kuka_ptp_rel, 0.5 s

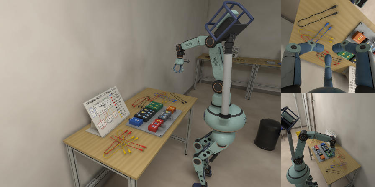R joints 23 8 97 3 69 -114, 411 -172 1148, 0 0 -100, 0 100 0, 22, tips 0 -19 133, 16 9 132, -16 9 132. Torso joints 290. Base. Camera -98 1555 1661, 45 -80 -39, -87 -48 0

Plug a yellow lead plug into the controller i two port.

PTP_REL {A1 -0.07, A2 0.09, A3 -0.10, A4 -0.03, A5 0.03, A6 0.09}
GRIP(21.7)
SET_base({forward 24.5, left -44.4, turn_left -2.25})
